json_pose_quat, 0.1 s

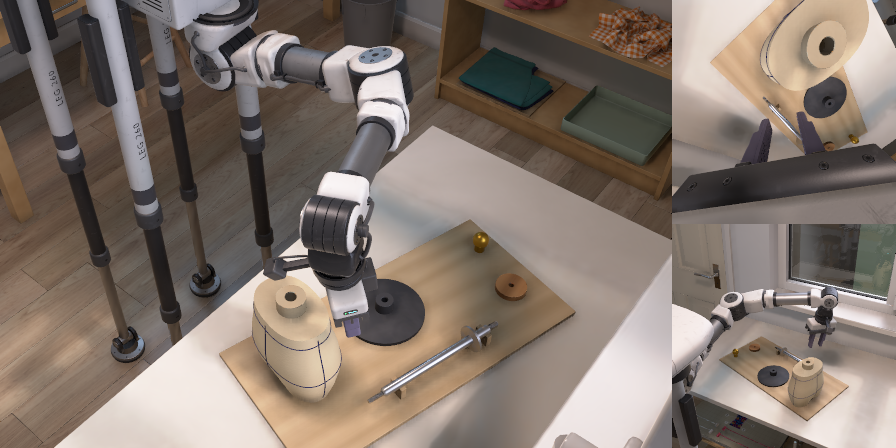R 751 -276 215, -1 19 -98, -78 62 13, 36. Base. Camera 1187 -836 1121, -45 54 -71, 77 64 0
{"arm": {"position": [0.751, -0.276, 0.215], "rotation": [0.035, -0.430, 0.898, 0.088], "gripper": 0.036}, "base": [0.000, 0.000, 0.000]}

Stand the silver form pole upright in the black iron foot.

{"arm": {"position": [0.783, -0.255, 0.183], "rotation": [0.038, -0.498, 0.860, 0.105]}}
